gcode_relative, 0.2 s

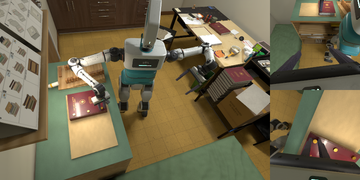R 382 -341 66, 0 0 -100, 51 -86 0, 27. L 307 293 258, 13 -58 -80, -93 -35 10, 128. Base. Camera 986 -248 1151, -58 14 -80, 8 99 12

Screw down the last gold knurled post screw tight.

T1 G91 G1 X0.0 Y0.0 Z0.0 A0.0 B0.0 C0.1 S0.5
